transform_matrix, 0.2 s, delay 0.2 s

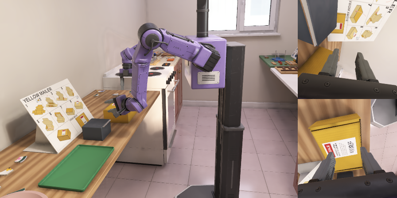R 489 -169 1008, 5 20 -98, -98 20 0, 59. L 556 134 994, 78 -58 -23, 25 -5 97, 40. Base. Camera 291 1450 1439, 4 -95 -30, -100 -3 -5
right matrix: -0.197 -0.979 0.046 0.489 -0.958 0.202 0.204 -0.169 -0.209 -0.003 -0.978 1.008; gripper: 0.059
left matrix: 0.568 0.251 0.784 0.556 0.816 -0.050 -0.576 0.134 -0.106 0.967 -0.233 0.994; gripper: 0.040
base: 0.000 0.000 0.000

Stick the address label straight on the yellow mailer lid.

right matrix: -0.198 -0.979 0.039 0.490 -0.958 0.202 0.202 -0.205 -0.206 0.002 -0.979 1.051; gripper: 0.060
left matrix: 0.568 0.252 0.784 0.556 0.816 -0.050 -0.575 0.134 -0.106 0.967 -0.234 0.993
